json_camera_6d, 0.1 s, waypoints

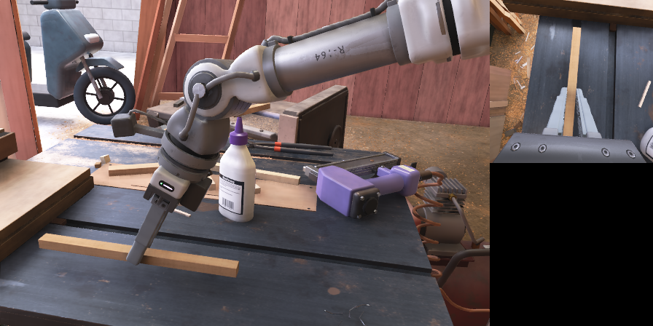R -138 113 563, -46 80 39, 18 -35 92, 17. Camera 1134, 4 -93 -37
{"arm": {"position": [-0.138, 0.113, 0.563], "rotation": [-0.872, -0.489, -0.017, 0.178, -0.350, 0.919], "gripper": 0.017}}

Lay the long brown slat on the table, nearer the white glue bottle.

{"arm": {"position": [-0.068, 0.103, 0.569], "rotation": [-0.871, -0.491, -0.009, 0.188, -0.351, 0.917], "gripper": 0.000}}
